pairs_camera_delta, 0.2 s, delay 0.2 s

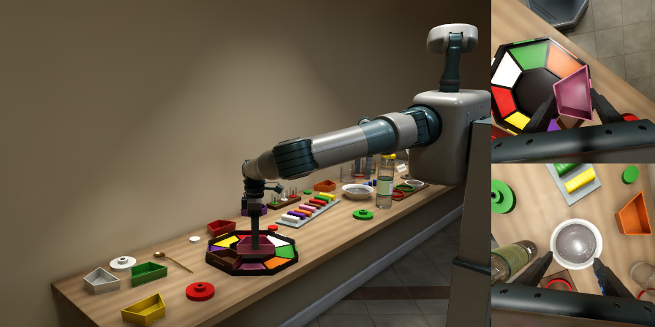R 596 56 2262, 1 97 26, -24 -24 94, 94. L 34 270 1550, 2 97 26, -3 26 -97, 76. Base. Camera 764, -1 -97 -26

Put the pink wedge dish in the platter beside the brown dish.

R: position x=+0 y=+0 z=+0 | L: position x=-14 y=+23 z=-8 rotation rx=-0.2 ry=-1.4 rz=-0.1 grip=-4 | base forward=+0 left=+0 turn_left=+0.0
